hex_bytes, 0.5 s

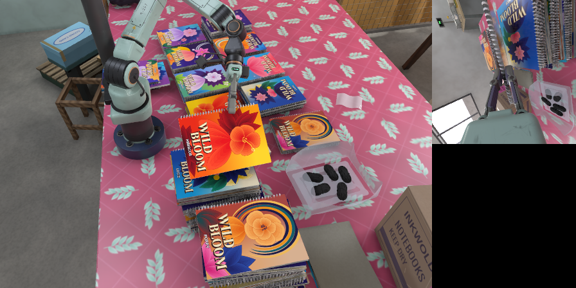R 30 555 590, -7 53 -85, -12 84 53, 7. Camera 847, -1 76 65, 100 2 0

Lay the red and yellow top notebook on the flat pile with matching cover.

7D981A748812801800FFE
